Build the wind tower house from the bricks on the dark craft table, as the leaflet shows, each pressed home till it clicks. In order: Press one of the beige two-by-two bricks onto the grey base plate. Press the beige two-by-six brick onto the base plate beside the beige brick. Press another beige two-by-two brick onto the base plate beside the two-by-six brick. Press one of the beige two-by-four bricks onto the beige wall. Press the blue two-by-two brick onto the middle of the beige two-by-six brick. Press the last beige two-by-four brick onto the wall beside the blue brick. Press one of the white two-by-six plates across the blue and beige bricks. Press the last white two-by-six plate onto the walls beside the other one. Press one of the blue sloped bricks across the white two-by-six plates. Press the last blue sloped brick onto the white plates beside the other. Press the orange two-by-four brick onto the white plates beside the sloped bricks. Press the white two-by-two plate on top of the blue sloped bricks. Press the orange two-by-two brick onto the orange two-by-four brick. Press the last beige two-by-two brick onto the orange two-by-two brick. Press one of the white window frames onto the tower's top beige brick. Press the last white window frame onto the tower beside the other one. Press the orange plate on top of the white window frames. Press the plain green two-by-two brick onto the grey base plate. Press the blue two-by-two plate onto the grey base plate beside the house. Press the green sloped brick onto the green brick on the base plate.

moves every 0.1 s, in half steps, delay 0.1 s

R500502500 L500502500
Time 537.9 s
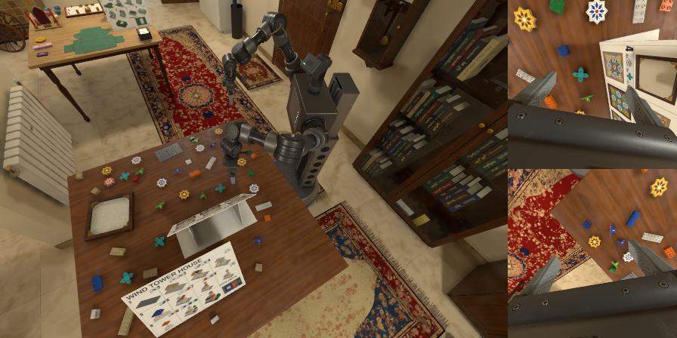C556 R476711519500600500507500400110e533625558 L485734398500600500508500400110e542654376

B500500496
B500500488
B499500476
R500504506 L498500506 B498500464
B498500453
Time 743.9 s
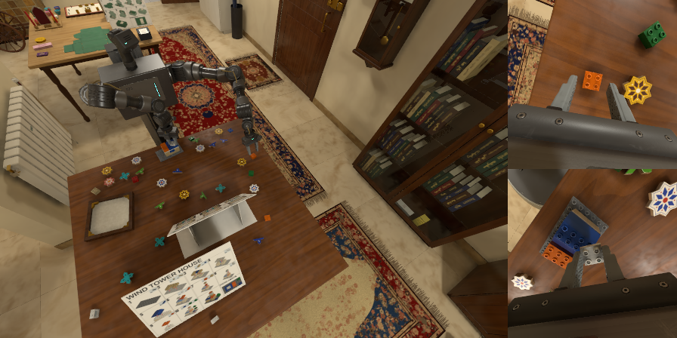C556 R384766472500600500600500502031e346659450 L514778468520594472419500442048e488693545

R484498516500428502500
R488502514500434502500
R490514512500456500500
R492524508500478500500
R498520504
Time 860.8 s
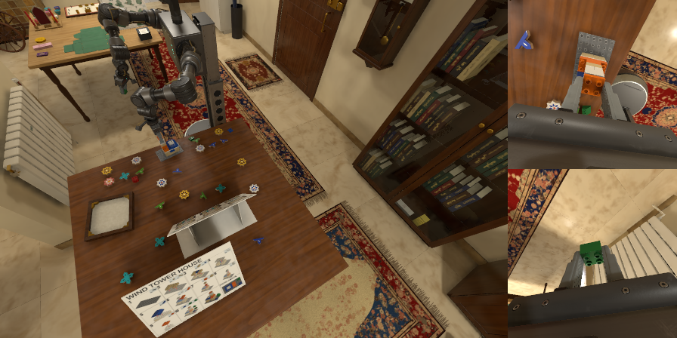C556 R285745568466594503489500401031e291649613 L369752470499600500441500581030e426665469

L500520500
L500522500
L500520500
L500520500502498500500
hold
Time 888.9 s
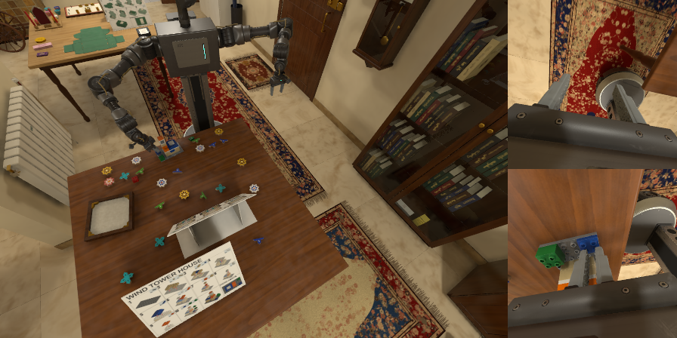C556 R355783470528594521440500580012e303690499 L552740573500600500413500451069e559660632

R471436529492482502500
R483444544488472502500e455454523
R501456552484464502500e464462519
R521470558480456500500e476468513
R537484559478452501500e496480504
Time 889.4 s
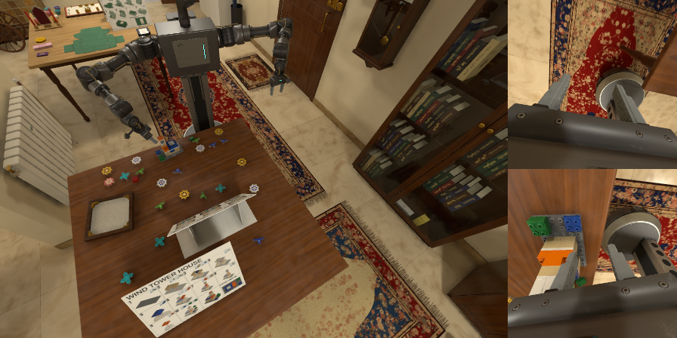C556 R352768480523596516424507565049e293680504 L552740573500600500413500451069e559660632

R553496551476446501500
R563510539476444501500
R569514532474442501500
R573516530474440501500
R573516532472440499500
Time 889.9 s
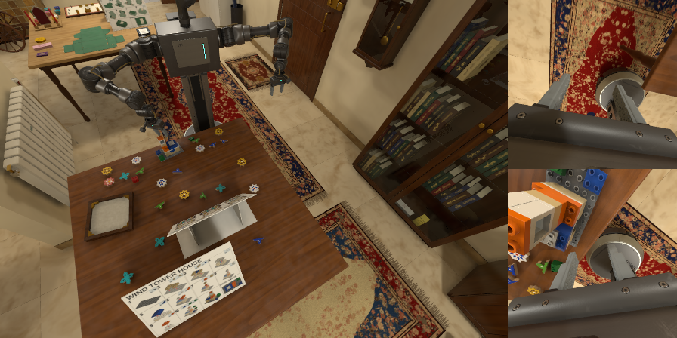C556 R366768491517599504403515520049e298678501 L552740573500600500413500451069e559660632

R571516532472442499500
R571518528472442499500
R573520524474444501500
R576524520474444501500e581510474
R578524516474446501500
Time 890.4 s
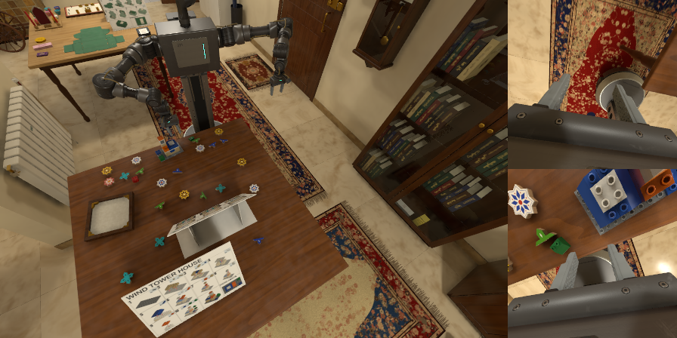C556 R384772498518598489406513467049e315682494 L552740573500600500413500451069e559660632

R578526516474446499500
R576526516476448499500
R562522513480456500500
R548516509484466500500
R526510505490482500500
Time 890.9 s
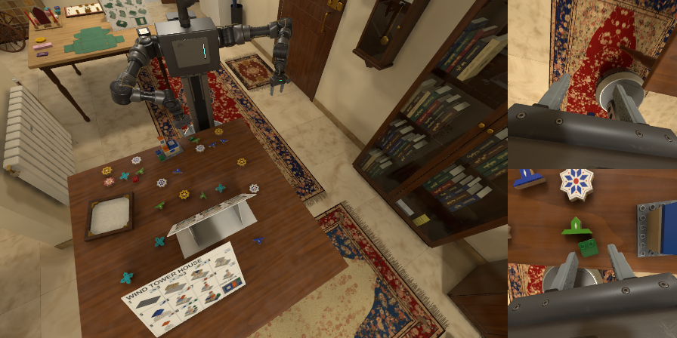C556 R401777501524595479427503431049e334688490 L552740573500600500413500451069e559660632

hold
R500502500
R498502500500500500500
hold
hold
R500524498
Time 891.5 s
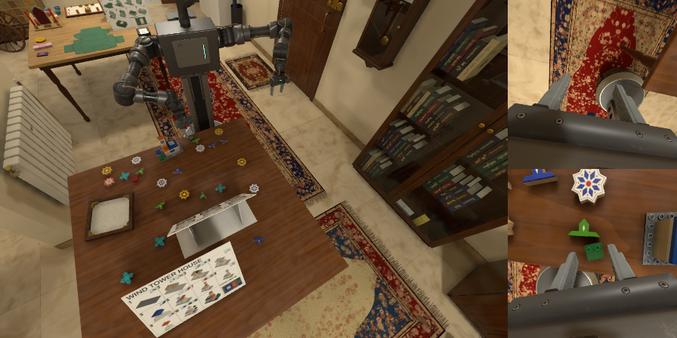C556 R404778502525594477433500425049e337690490 L552740573500600500413500451069e559660632

R498544498
R498550500
R498540500500500500460
R500524500500500500460
R500510500500500500460
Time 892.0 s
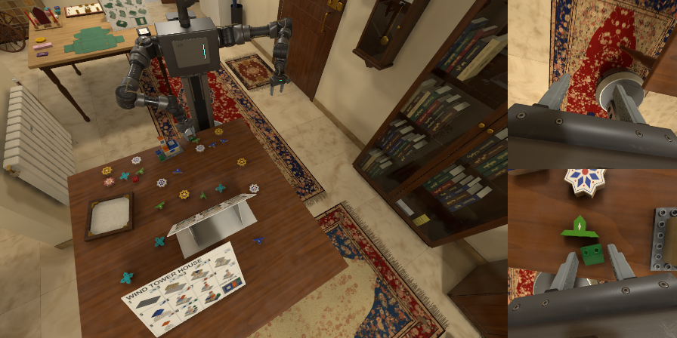C556 R404786502525594477433500426049e336696491 L552740573500600500413500451069e559660632

R500502500500500498466
hold
R500502500500500500500
hold
hold
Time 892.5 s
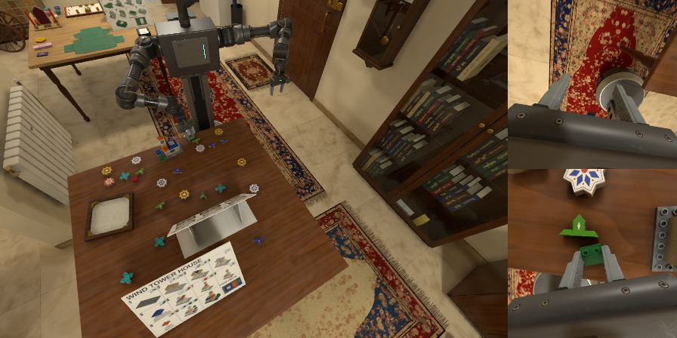C556 R404787502526594477433500426031e335697492 L552740573500600500413500451069e559660632

hold
hold
R500500498e502484496
R502478494500494500500
R506454488500484500500
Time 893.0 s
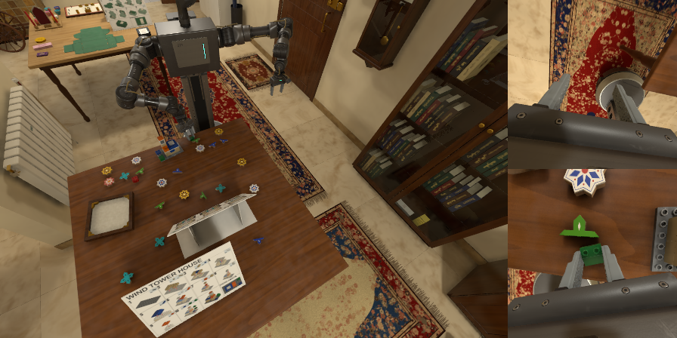C556 R404787502525594477433500425031e336697491 L552740573500600500413500451069e559660632

R511440476500472500500
R511442462500462500500
R501452446500460500500
R492464436500460500500
R486470432500460500500
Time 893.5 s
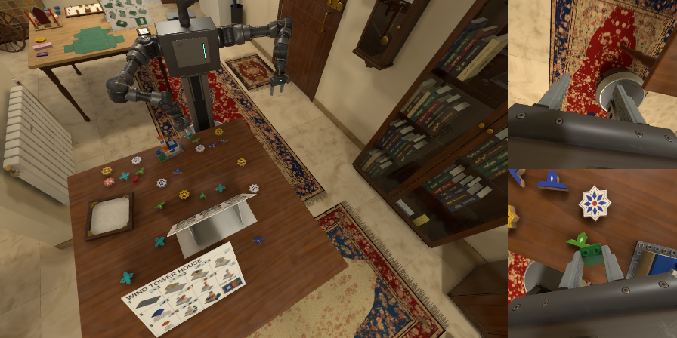C556 R406774494530594484453500412031e330686490 L552740573500600500413500451069e559660632

R486470430500460498500
R484472432500462498500
R484472430500462500500
R484472430500462500500
R484472430500460500500e508460496
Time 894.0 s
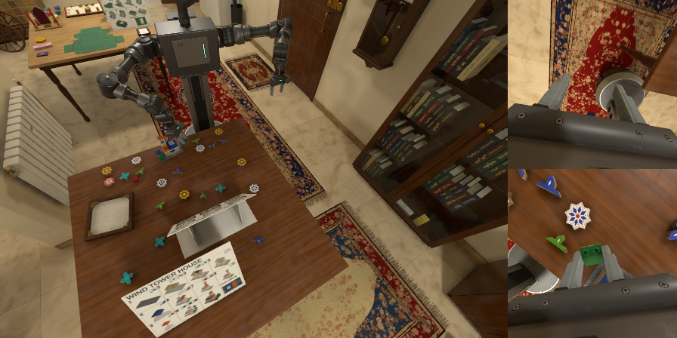C556 R402766475534594496489500401031e323679491 L552740573500600500413500451069e559660632

R482474432500460500500
R480474434498462500500
R465488443498466500500
R447502453500468502500
R435514466500474502500
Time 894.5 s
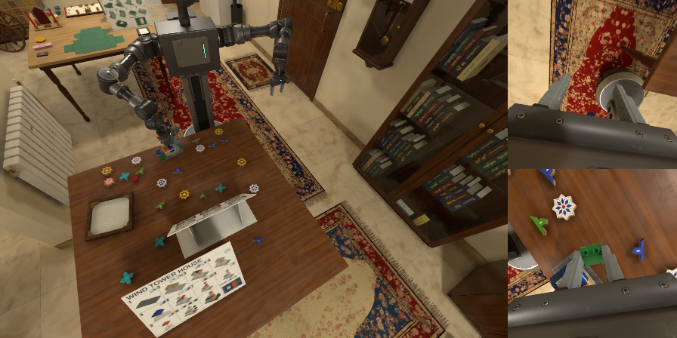C556 R396760460534594507521500402031e326672491 L552740573500600500413500451069e559660632

R429522476500478500500
R424526482500480500500
R424528482500480500500
R426528482500478500500
R428532486500478500500
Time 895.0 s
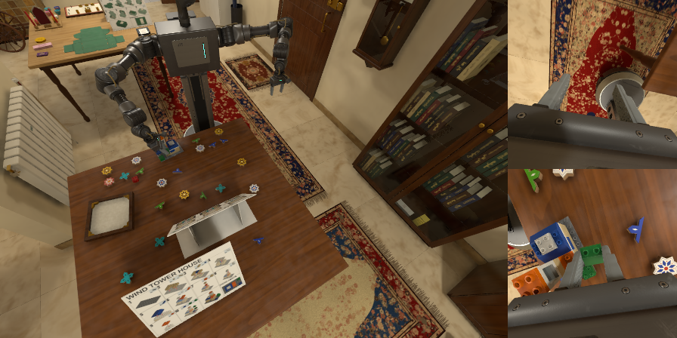C556 R378765454532594514540500408031e323673491 L552740573500600500413500451069e559660632

R438542501500476502500
R450552515500476502500
R467552523500478500500
R481542522500484500500
R494524514500490500500
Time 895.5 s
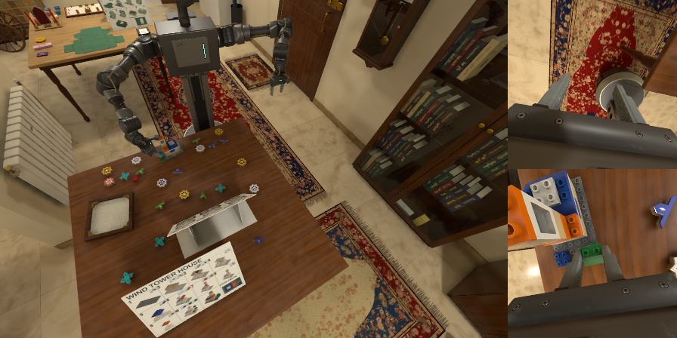C556 R365775455528594519556500417031e321677492 L552740573500600500413500451069e559660632

hold
hold
hold
R500508498
R500514498
R500514498
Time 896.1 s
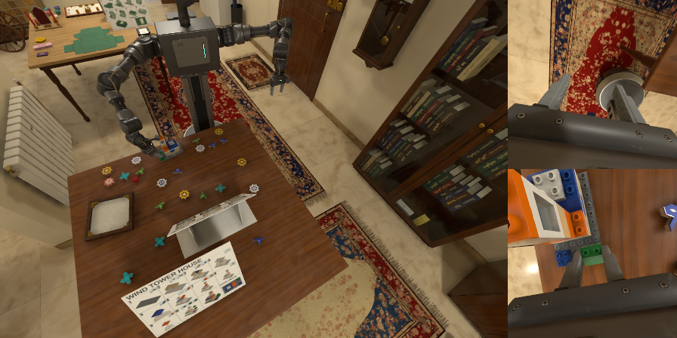C556 R365778457528594520559500419031e321679492 L552740573500600500413500451069e559660632

R502508498498500500500
R500502500
hold
hold
R500504500
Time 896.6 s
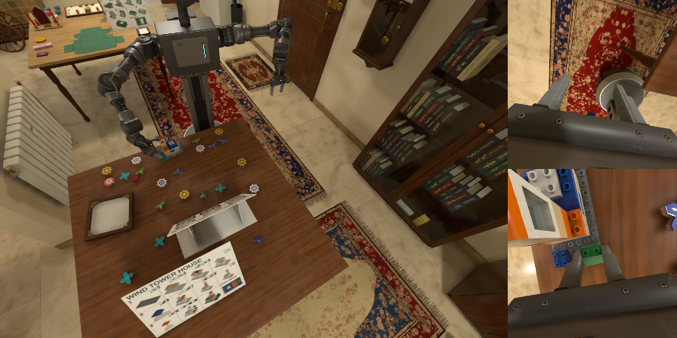C556 R365779457528594520559500420031e321680492 L552740573500600500413500451069e559660632

hold
R500506500
hold
R498506502
R498506502
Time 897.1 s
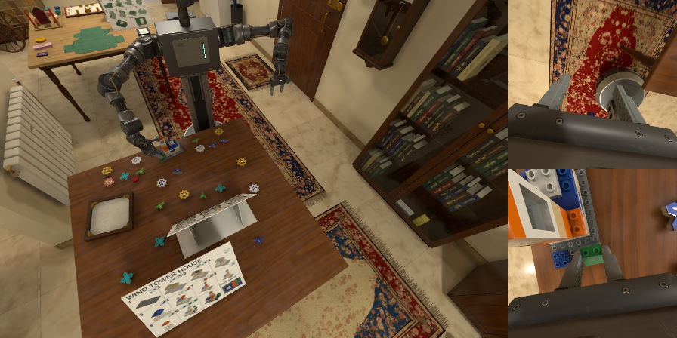C556 R365780457528594520559500420031e321680492 L552740573500600500413500451069e559660632

R500510500
R500514500
R500520500
R500524500
R500522500
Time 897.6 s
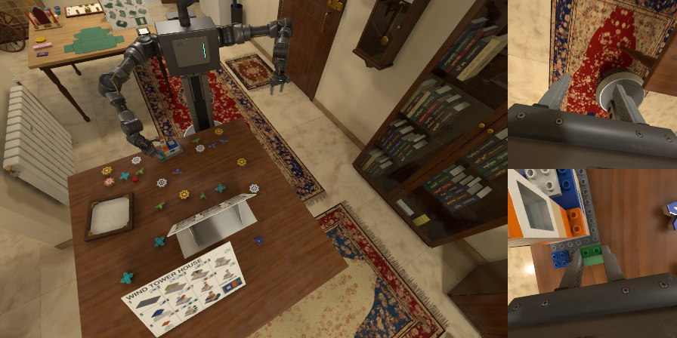C556 R364781457528594520559499419031e322681492 L552740574500600500413500451069e559660632

hold
hold
R500512500
R500504500502500500510
hold
